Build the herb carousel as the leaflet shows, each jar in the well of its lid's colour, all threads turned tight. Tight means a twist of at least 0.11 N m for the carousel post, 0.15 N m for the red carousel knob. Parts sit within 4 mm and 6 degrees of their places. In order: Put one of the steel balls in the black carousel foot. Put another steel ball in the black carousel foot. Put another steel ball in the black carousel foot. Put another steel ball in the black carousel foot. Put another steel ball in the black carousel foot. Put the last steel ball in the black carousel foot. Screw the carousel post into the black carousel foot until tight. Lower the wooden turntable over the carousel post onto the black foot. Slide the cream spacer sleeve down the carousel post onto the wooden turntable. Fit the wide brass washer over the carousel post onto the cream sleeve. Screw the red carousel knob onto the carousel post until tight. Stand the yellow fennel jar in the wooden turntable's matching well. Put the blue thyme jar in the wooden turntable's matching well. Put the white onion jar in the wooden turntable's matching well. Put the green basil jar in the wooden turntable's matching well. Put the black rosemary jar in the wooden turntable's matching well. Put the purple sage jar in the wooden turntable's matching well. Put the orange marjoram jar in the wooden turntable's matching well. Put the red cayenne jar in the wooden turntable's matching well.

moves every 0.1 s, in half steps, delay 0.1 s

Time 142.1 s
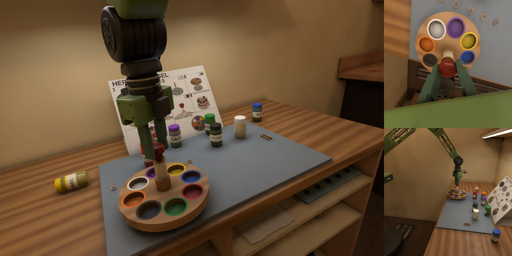C523 R474556349500600500558500582034e523406288

R500498500500582500500
R502498499500582500500
R502498499500582500500
R500498500499582498500
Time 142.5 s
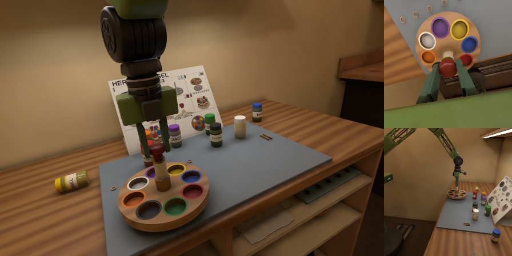C523 R474556349500600501594500533034e523406288

R500498500499582498500
R500498500500580500500
R502498499500580500500
R500498500500582500500
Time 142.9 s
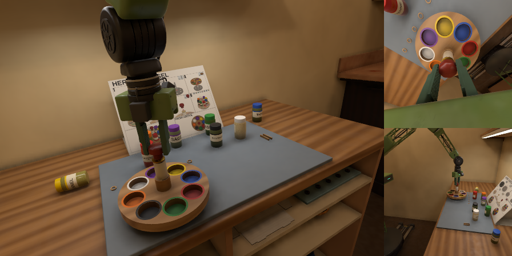C523 R474556349500600500596500473034e523407288

R500498500500582500500
R500498500500582500500
R500498500500582500500
R500498500500582500500
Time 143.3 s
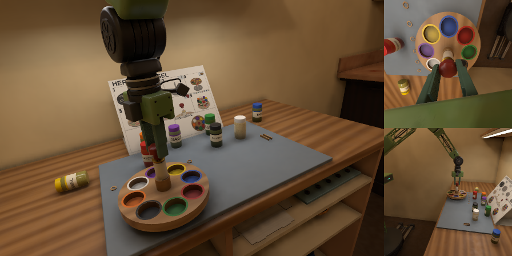C523 R474556349500600500563500422034e523407288

R500498500500582500500
R500498500500582500500
R500498500500582500500
R500498500500582500500
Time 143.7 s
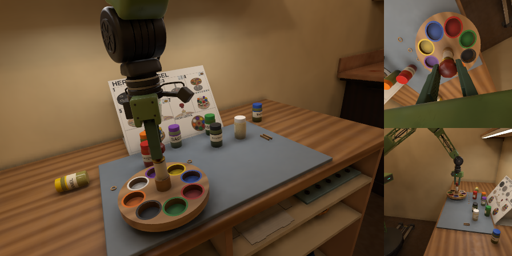C523 R474556349500600500507500400034e523407289

R500498500500582500500
R500498500500582500500
R500498500500572500500
R500498500500540500500
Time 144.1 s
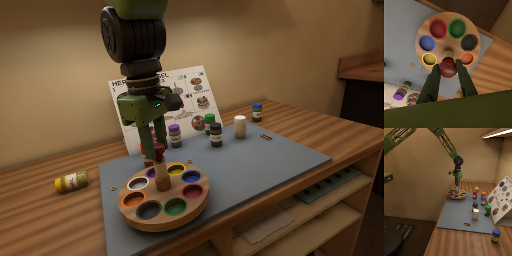C523 R474556349500600500448500414034e523407289

R500498500500512500510
R500498500500502500509
hold
hold
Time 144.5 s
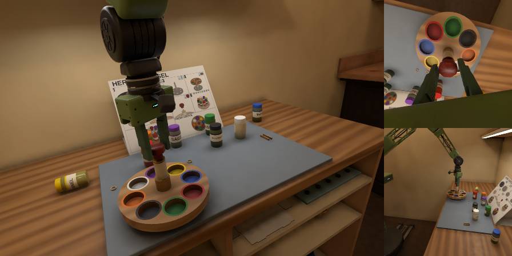C523 R474556349500600500439500421043e523407288

R500502500500488500500
R500502500500458500500
R500500500500432500500
R500500500500420500500
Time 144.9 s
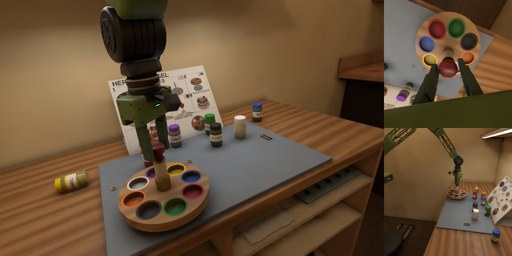C523 R474556349500600500457500410043e523407289

R500500500500418500500
R500500500500418500500
R500500500500418500500
R500500500500418500500
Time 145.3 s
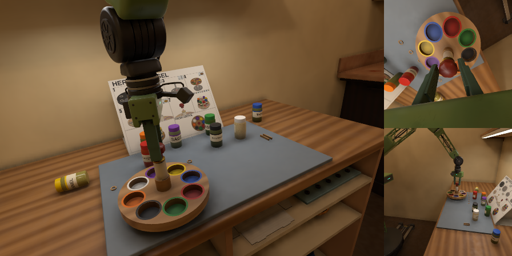C523 R474556349500600500517500401043e523407289

R500500500500418500500
R500500500500420500500
R500498500500420500500
R500500500500418500500
